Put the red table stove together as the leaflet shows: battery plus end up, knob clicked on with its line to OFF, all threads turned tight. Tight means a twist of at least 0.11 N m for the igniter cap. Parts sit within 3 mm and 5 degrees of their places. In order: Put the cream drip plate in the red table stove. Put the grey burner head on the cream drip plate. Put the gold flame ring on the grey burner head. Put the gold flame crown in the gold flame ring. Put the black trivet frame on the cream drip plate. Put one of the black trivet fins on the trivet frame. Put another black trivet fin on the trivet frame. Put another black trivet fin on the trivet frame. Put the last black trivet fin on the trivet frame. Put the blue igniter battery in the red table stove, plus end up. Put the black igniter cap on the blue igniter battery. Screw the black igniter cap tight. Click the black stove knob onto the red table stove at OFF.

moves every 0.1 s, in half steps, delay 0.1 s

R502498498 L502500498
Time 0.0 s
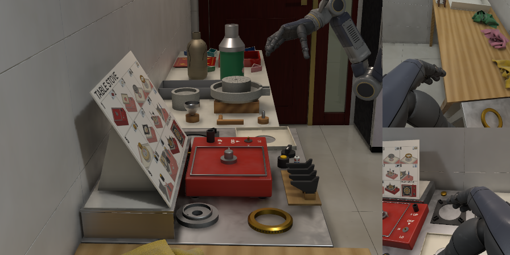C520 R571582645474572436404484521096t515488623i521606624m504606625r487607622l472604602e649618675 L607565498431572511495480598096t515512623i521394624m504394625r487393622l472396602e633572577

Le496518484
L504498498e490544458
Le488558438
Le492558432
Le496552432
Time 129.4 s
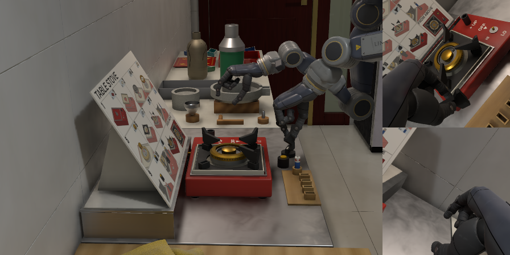C520 R523614637452587495413452510027t515518625i515575625m506544574r490540566l479539560e631629654 L554610542501600502595499468000t515462624i516444625m507455563r490457556l478458551e622541471

L460480507498434500500e393512511
L459484509498434500500e380496526
L459490509498436498500e379492538
L458492507498436498500e384492550
L458494507498436500500e392496557
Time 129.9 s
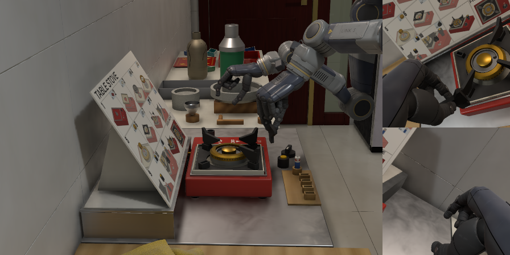C520 R523614637452587495413452510027t515518625i515575625m506544574r490540566l479539560e631629654 L543606543501600501598499521000t515461624i516444625m507455563r490457556l478458551e598542476

L458496507496436500500e401502561
L460500507496438498500e413494565
L461502509498438500500e425490566
L461502509498436500500e435488566
L460504507496436500500e444472571
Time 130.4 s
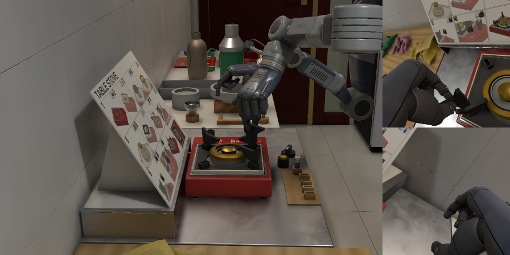C520 R523614637452587495413452510027t515518625i515575625m506544574r490540566l479539560e631629653 L530606545501600500565499576000t515462624i516444625m507455563r490457556l478458551e570540496

L458506506496438500500e452460576
L458506507496438502500e458478572
L460508507498438502500e462492569
L460512507498438500500e466496569
L460512505498438502500e468504569
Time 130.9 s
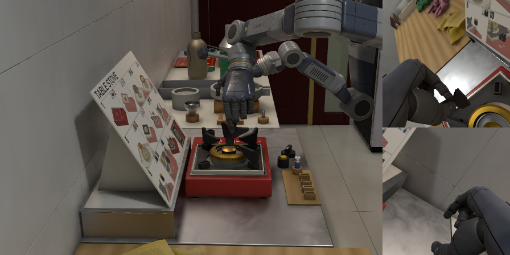C520 R523614637452587495413452510027t515518625i515575625m506544574r490540566l479539560e631629654 L519609547502600498511502599000t515462624i516444625m507455563r490457556l478458551e559535515

L462514507496436502500e472512569
L462516505496438502500e472522571
L464518505498440502500e475536562
L468518505498446504500
L474520504498452504500
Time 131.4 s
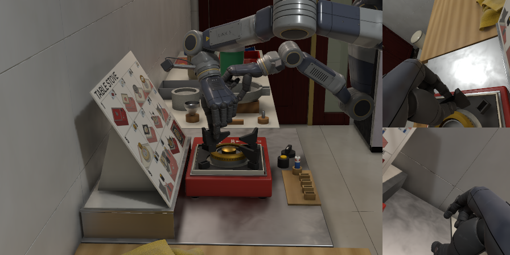C520 R523614637452587495413452510027t515518625i515575625m506544574r490540566l479539560e631629653 L508613549503600497454504589000t515462624i516444625m507455563r490457556l478458551e552542532

L480522502498462502500
L488520501498474502500t503483494
L496508500500488502500
hold
L504496498500500500500
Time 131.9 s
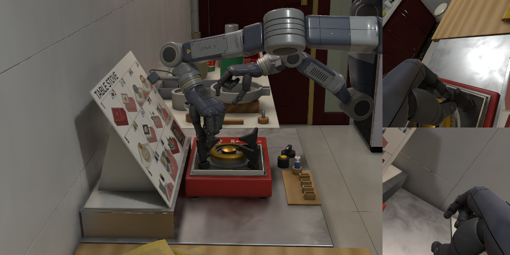C520 R523614637452587495413452510027t515518625i515575625m506544574r490540566l479539560e631629653 L504618550502600496433504575000t516462624i516444625m507455563r490457556l478458551e550549538

L502498500
hold
hold
L504500500
L504500500500500496500
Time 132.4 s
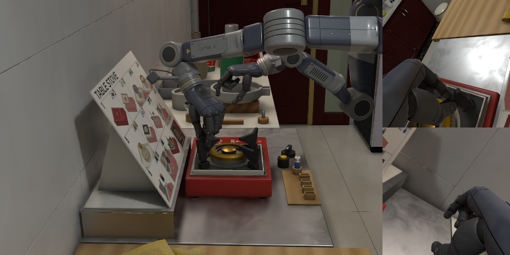C520 R523614637452587495413452510027t515518625i515575625m506544574r490540566l479539560e631629653 L504618550502600496433504575000t516461624i516444625m507455563r490457556l478458551e550549539

L504502500501498494500
L504506500
L502508500
L502508500
L504508502
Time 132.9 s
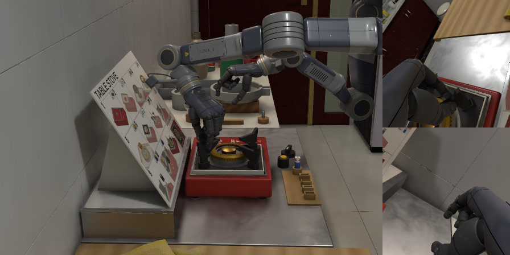C520 R523614637452587495413452510027t515518625i515575625m506544574r490540566l479539560e631629653 L504620549505600497433506574000t516461624i516444625m507455563r490457556l478458551e550552540

L504508502
L504508500
L502508500
L502506500
L502506500
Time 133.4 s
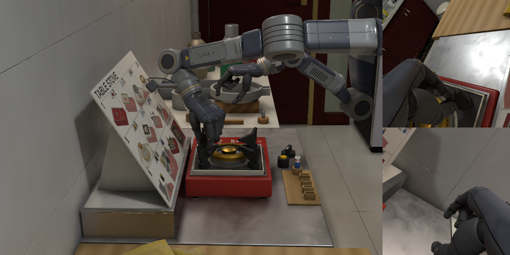C520 R523614637452587495413452510027t515518625i515575625m506544574r490540566l479539560e631629653 L504623550505600497433506574000t516461624i516444625m507455563r490457556l478458551e550553541

L504506500
hold
hold
hold
L502500498t501491497i501509497
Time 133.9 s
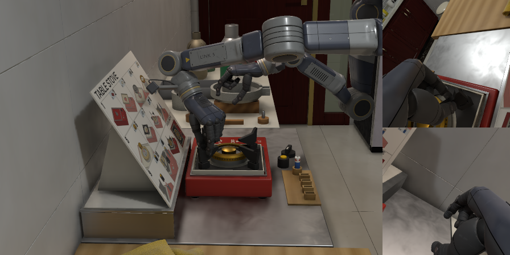C520 R523614637451587495413452510027t515518625i515575625m506544574r490540566l479539560e631629653 L504623550505600496433506574000t516461624i516444625m507455563r490457556l478458551e550554541

L502498500t500499500i500501500
Lt500501500i500499500
L504498500t500503500i500498500
Lt500504500i500497500
Lt500507500i499494500m500500502r500501502l500501501
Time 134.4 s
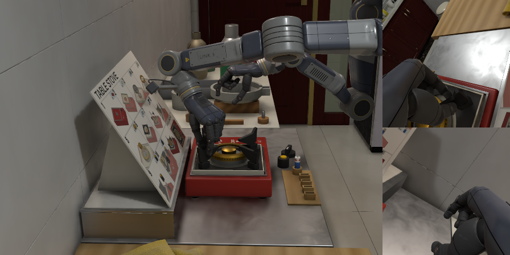C520 R523614637452587495413452510027t515518625i515575625m506544574r490540566l479539560e631629653 L504623550505600496433506574000t515464625i516442626m507455563r490457556l478458551e550554541

L502498500m500501505r500502504l500501504
Lm500503506r500504505l500501503
Rt500505500i500497500 L502494500m499500505r500501506l501501505
R505500494t500506500i500496500 L504474500m499499504r500500504l500500503e500482502
R511502485498500500500t500506500i500496500 L506456499500502500500m500499504r500499503l500500503e504464496
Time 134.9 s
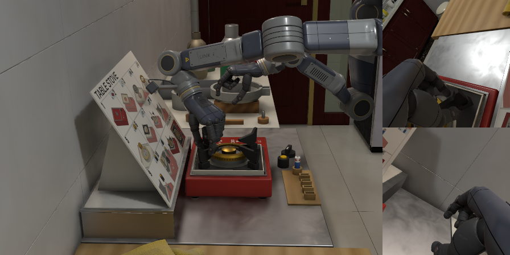C520 R523614637452587495413452510024t515520625i515574625m506544574r490540566l479539560e632629653 L504622550505600497433506574009t515470625i515436626m506456569r490460562l478460556e550552540

R518504476496502498500t500505500i500496500 L516454497500512504500m500500502r500500502
R522506472494504497500i500496500 L528464496501520506500m500500502r500500502l500500501
R521504468492506497500i500496500 L538476493501528508500m500500502l501500501
R523506466492506497500t500503499 L546488492503534510500
R525506464492506497500t500509498i500492499m500499498r500500498l500501498 L547492492503536510500e526450446
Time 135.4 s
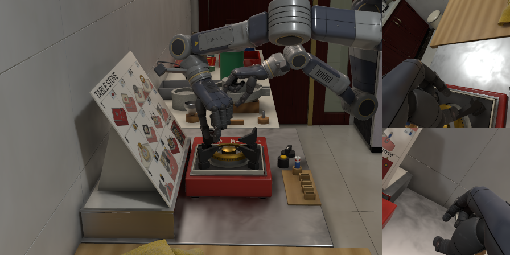C520 R527616631453588492412454515015t516526625i516569625m506544574r490540566l479539560e634629653 L509613549500600496444503583009t515470625i515436626m506456573r490459565l478460558e552541531

R527506464492506497500t500503500i500498500m500499500r500501500l500501500 L546492492501536508500m500500501r500501501l500501501
R525504464490506497500t500507498i501493498m500500499r500500498l500500499 L539494489499536506500
R525506464490506497500t499495501i499503501m500500502r500500501l500500501 L533494485497538506500
R525506464492504497500 L523496482494538504500
R525506464492504495500 L514498479492536503500
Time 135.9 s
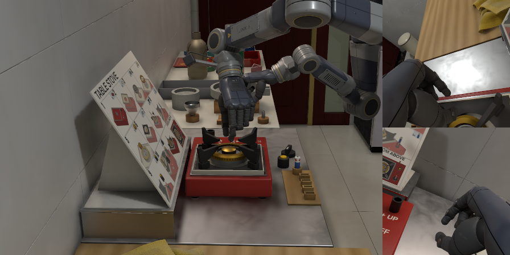C520 R534618619455588486412459524008t515531624i516564625m506543574r490540565l479539559e636629653 L519612545490600498479500598009t515470625i515436626m507456574r490460566l478461559e560529517

R525506464492506495500 L508498477488534503500e512498477
R525506464492506495500 L504498476488536501500e509516469
R525506464490506497500 L504500476488536501500e511520465
R525504464490506497500 L504500474486534501500e513518463
R525506464492506495500 L504500476486534503500e515522461
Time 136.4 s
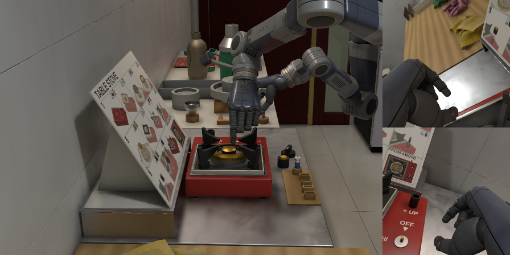C520 R541619609458589481412465532013t515527624i515567626m506543575r490540566l479539560e634629653 L521612538487599491513511599009t515470625i515436626m507456574r490460566l478461559e564531508

R525506464492506495500 L504498476486536503500e519518460
R525508464492506495500 L504500476486536501500e523514458
R525506464492504495500 L506500475488536501500e526522456
R525506466492504495500 L506500475488534503500e530530451
R525506466492506495500 L504498474486534503500e534520453
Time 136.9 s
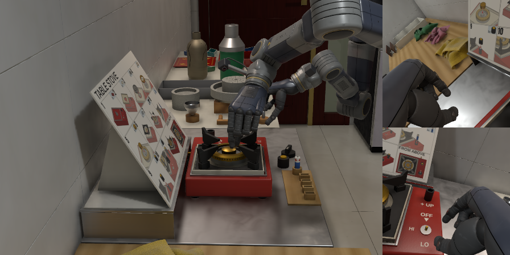C520 R546621600461589476412471539013t515527624i515567626m506543575r490540566l479539560e629629653 L521612531482597485541521588009t515470625i515436626m507456574r490460566l478461559e569535499

R525508464492506495500 L504498474486536501500e539516457
R525508464492506497500 L504500476488536501500e546522452
R525508466492506495500 L506500475488536503500e552518451
R525506466492506495500 L506498475486536503500e551502462
R525508466492504495500 L506500475486536503500e557502461
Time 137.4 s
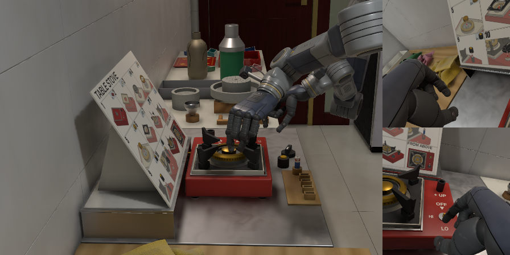C520 R553623588463588471414479546013t515527624i515567626m506543575r490540566l479539560e620628651 L521612523474594481570533564009t515470625i515436626m507456574r490460566l478461559e583540484

R525510466492504495500 L504498476488534503500e563502461
R525510466492506495500 L504498474488534503500e562488471
R525510466492506495500 L504498474488536503500
R523512466492506495500 L504500476488536501500
R523512468492506495500 L504500474486536501500e568490478
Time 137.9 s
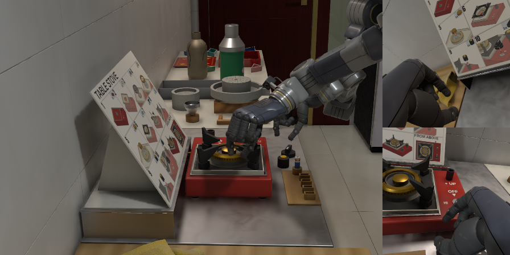C520 R560626578466588466416487552013t515527624i515567626m506543575r490540566l479539560e614627646 L521612516465591480585540533009t515470625i515436626m507456574r490460566l478461559e600536477

R522512472492504495500 L504498474486536503500e574504478
R520514474494504495500 L506498473488534503500e573500482
R516514479494504495500 L506498475490532503500
R513514483 L504498478490532501500
R509514489496502498500 L503498484490526501500
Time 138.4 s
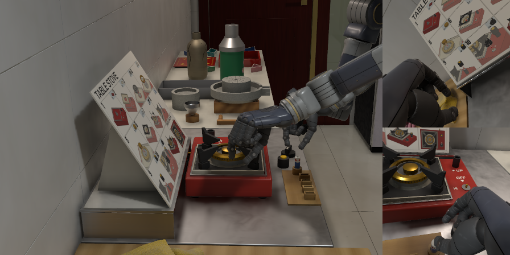C520 R565630570469587462418495556013t515527624i515567626m506543575r490540566l479539560e612626643 L522612508457588482590544500009t515470625i515436626m507456574r490460566l478461559e618536473

R507512493 L503498490494518501500
hold
R502502502 L502498500
hold
R502500502
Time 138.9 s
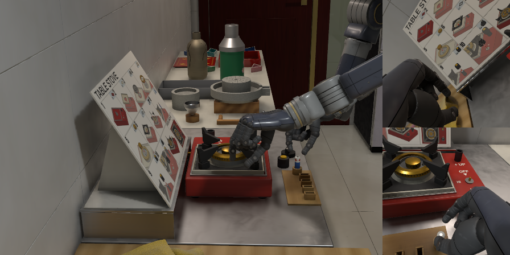C520 R566633569469586461418496557013t515527624i515567626m506543575r490540566l479539560e613626642 L522612506455588483589543488009t515470625i515436626m507456574r490460566l478461559e622536472

hold
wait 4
R504510500
R506520498500500498500
R506526498
R504524500
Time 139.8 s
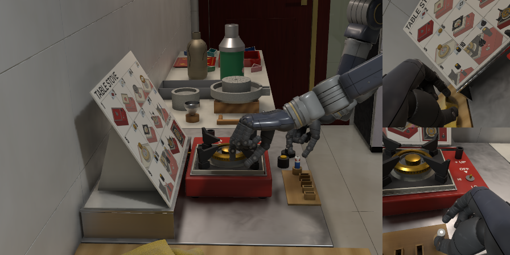C520 R566635569469587461418497557013t515527624i515567626m506543575r490540566l479539560e614626643 L522612506455588483589543488009t515470625i515436626m507456574r490460566l478461559e622536472

R502516502
hold
hold
hold
Rt501506500i501493500
hold
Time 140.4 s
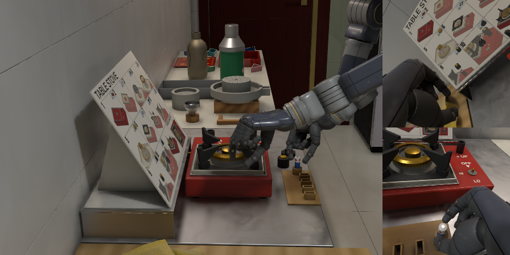C520 R567639568469587461418497557011t515528624i515565626m506543575r490540566l479539560e615627644 L522612506455588483589543488009t515470625i515436626m507456574r490460566l478461559e622536472

Ri501493500
Rt500505500i501493500
Ri501493500
Rt500502499i500495498
Rt500507497i501491496m500500498r500500498l500500499
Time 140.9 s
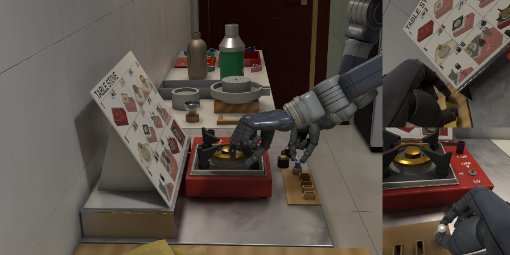C520 R566638568469587461418497557003t515532625i516558627m506543575r490540566l479539560e615627644 L522612506455588483589543488009t515470625i515436626m507456574r490460566l478461559e622536472

R502500502t501513495i502488494m500500497r500500497l501500497
R502490502t501514495m500500497
R502472502i502488496m500500497r500500497l501501497
R493454509t501513496m500500497r500500497
R478444520m500500497l500500498
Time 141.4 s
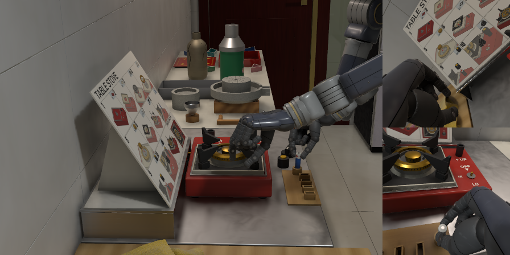C520 R566633569469587461418497557002t515534624i516558626m506544570r490540562l479540556e613626642 L522612506455588483589543488009t515470625i515436626m507456574r490460566l478461559e622536472

R457440534m500500497r500500497l500500498
R440444547
R426450554t502512497i502487495m500500497r500501497l500501498e473492514
R420458557e471490516
R416462557m500500497l500501498e471490516
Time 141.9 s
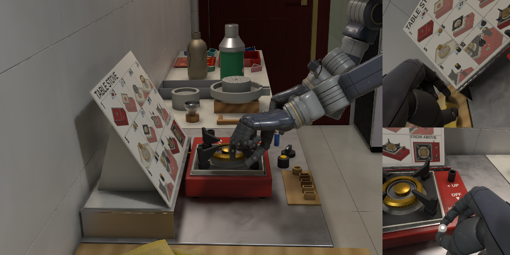C520 R551620579470587461418497557002t515533624i516557626m507544566r490541558l479541553e608624644 L522612506455588483589543488009t515470625i515436626m507456574r490460566l478461559e622536472

R416468555m500500497r499501498e471490514 L504498502
R414474553e469488515
R410480552e467484515
R408486548t501513496m500501499r500502499
R407496544
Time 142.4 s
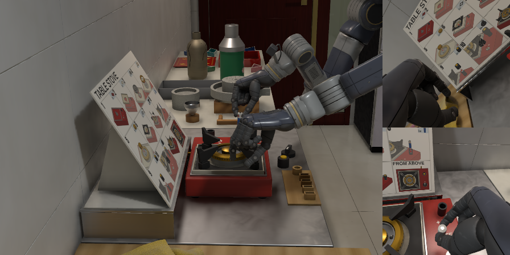C520 R527613594470587461418497557002t515533624i516557625m507544563r490542556l478541551e600621648 L522612506455588483589543488009t515470625i515436626m507456574r490460566l478461559e622536472

R418504533
R436510521
R459510511 L502498502
R484504503
hold
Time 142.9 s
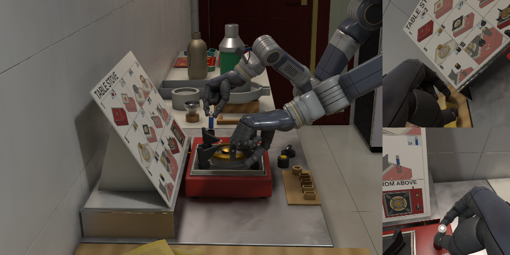C520 R509615600470587461418497557003t515533624i516557625m507545563r490543556l478541551e593617650 L522612506455588483589543488009t515470625i515436626m507456574r490460566l478461559e622536472

hold
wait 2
R502500502
R500502502
R500506502500500502500
R502508502
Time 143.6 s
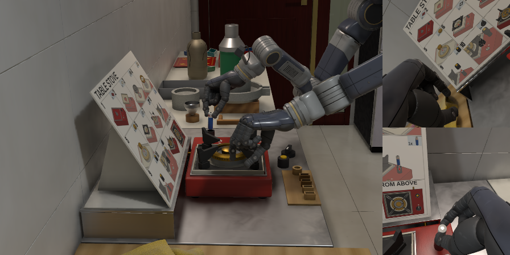C520 R509615600469587461418497557003t515533624i516557625m507545563r490543556l478541551e593617650 L522612506455588483589543488009t515470625i515436626m507456574r490460566l478461559e622536472

R502510502
R502510502
R502510502
R502508502
R502510502
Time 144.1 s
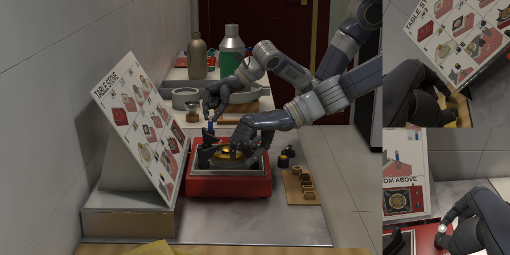C520 R509619600469587461418496557003t515533624i516557625m507545563r490543556l478541551e595619650 L522612506455588483589543488009t515470625i515436626m507456574r490460566l478461559e622536472

R502510502
R502510502
R502508502
R502508502
R500510502
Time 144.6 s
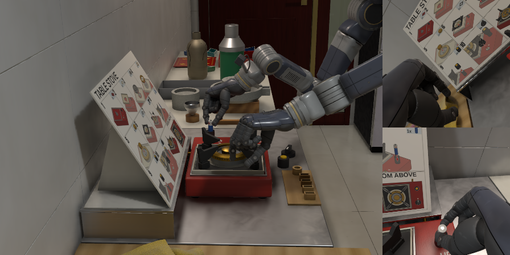C520 R509621600469587461418496557003t515533624i516557625m507545563r490543556l478541551e597619650 L522612506455588483589543488009t515470625i515436626m507456574r490460566l478461559e622536472

R500510502
R502510502
R502510502
R502510502
R502508502
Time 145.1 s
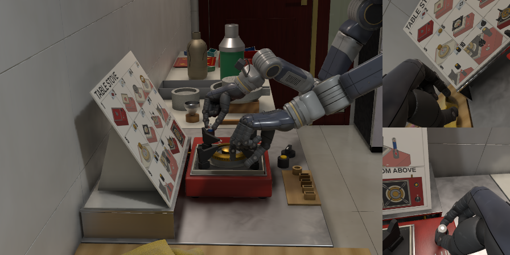C520 R508625600469587461418496557003t515533624i516557625m507545563r490543556l478541551e598620651 L522612506455588483589543488009t515470625i515436626m507456574r490460566l478461559e622536472

hold
hold
R502500502t501507498i501494498
R502498502t500499500i500499500
R502496502t500498500i500501500
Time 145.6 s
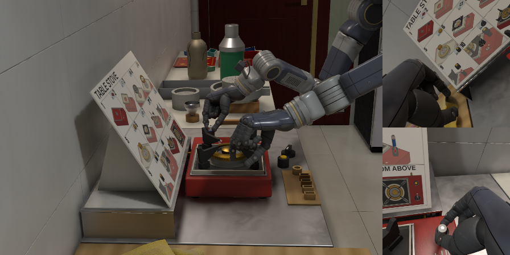C520 R508625600469587461418496557003t515533624i516557625m507545563r490543556l478541551e599621651 L522612506455588483589543488009t515470625i515436626m507456574r490460566l478461559e622536472

Rt500497500i500502500
Rt500497500i500504500
Rt500494500i499508500m500500502r500499502l500499502
Rt500496500m500497504r500496503l500499504
Rt500498500m500499507r500499505l500499503
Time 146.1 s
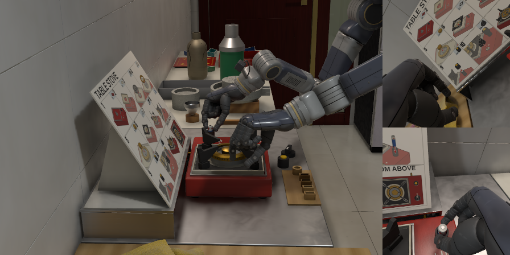C520 R509625600469587461418496557012t515527624i515564626m507545564r490542557l478541552e599620651 L522612506455588483589543488009t515470625i515436626m507456574r490460566l478461559e622536472

Rm500500504r500499503l501499505
R502494502t500498500i500503500m500500503r500501505
R506478501500498502500t500492500i500509500m500500502l501499504
R512462499504494504500t500492500r500501503l500500502
R529462492511486509500m499500502r500500502l500500501e499500508
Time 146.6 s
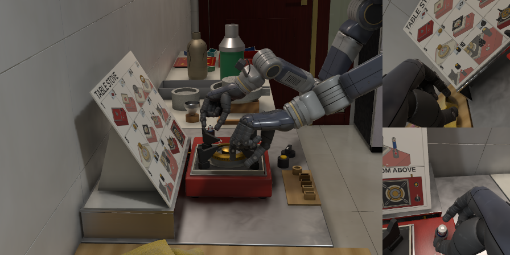C520 R509622600468586461417495556021t515522624i515573626m507543570r490541564l479539559e598620651 L522612506455588483589543488009t515470625i515436626m507456574r490460566l478461559e622536472

R551468484519476514500m499500504
R571476480528466520500r500499501
R584482475534460521500r500499501
R592490472538458521500
R594500470542458519500
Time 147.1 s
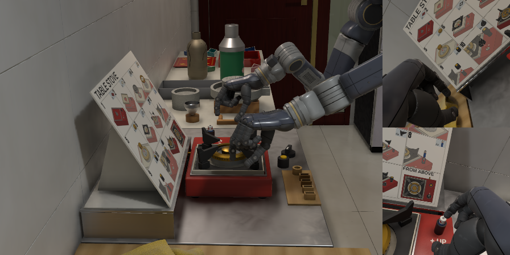C520 R526615595464589473408471527027t515518624i515576626m506543574r490540566l478539559e608625654 L522612506455588483589543488009t515470625i515436626m507456574r490460566l478461559e622536472

R592510470545458512500
R588518471549460508500
R580528471550462504500
R572538474552462498500e504500502
R562548477554464493500e488496501
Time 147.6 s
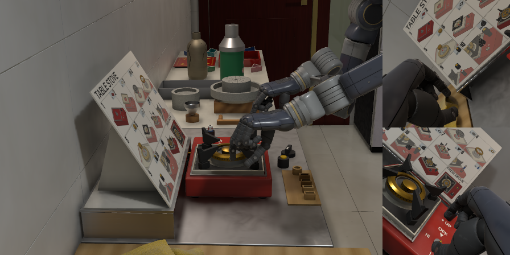C520 R547619588461592496410461481027t515518624i515576626m506543574r490540566l478539559e617627654 L522612506455588483589543488009t515470625i515436626m507456574r490460566l478461559e622536472

R551556482553466491500
R539558485549470488500
R525556490543474488500
R514552495535480489500
R508542497525486490500
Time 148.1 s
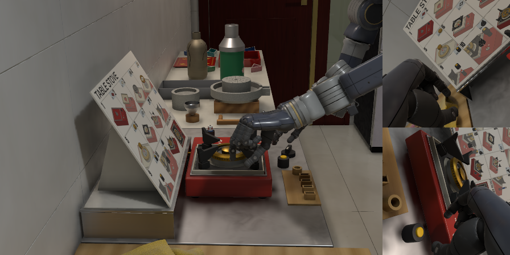C520 R559635584465588531421490440027t515518624i515576626m506543574r490540566l479539559e612626652 L522612506455588483589543488009t515470625i515436626m507456574r490460566l478461559e622536472

R504524500514492495500
hold
hold
hold
R500512500498502500500
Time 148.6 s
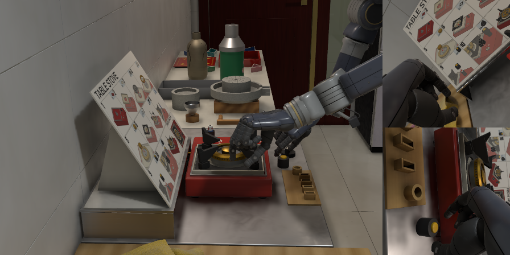C520 R560640584466586538424498435027t515518624i515576626m506543574r490540566l479539559e611626652 L522612506455588483589543488009t515470625i515436626m507456574r490460566l478461559e622536472

R500524498
R500530498498500500500
R502526500
R502516502
hold
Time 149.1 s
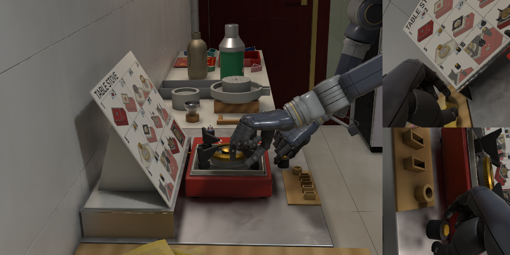C520 R560646583466587537423498436027t515518624i515576626m506543574r490540566l479539559e614627653 L522612506455588483589543488009t515470625i515436626m507456574r490460566l478461559e622536472

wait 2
Rt500508500i500490499
Rt500512500i500487500
Rt500502500i500496500
Rt500504499i500496499m500501499r500500499
Rt501509498i502490497m500500497r500500497l500500497
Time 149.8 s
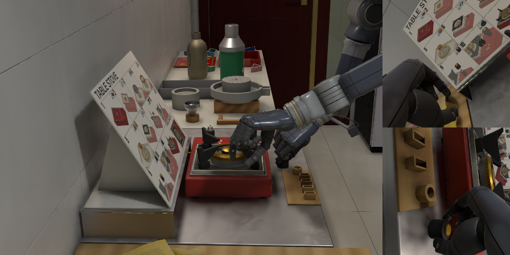C520 R560646583466587537424498436017t515524625i515569626m506543574r490540566l479539559e615627653 L522612506455588483589543488009t515470625i515436626m507456574r490460566l478461559e622536472

Rt501514496i502487496l501500497
R502488502t501513497m500500497r500500497
R502466502500498498500t501514497i501487497m500500497r500500497l501501498
R498442504498490498500m500500497l501501498
R491418507498480498500m500500497r500500497l500500498e458486502
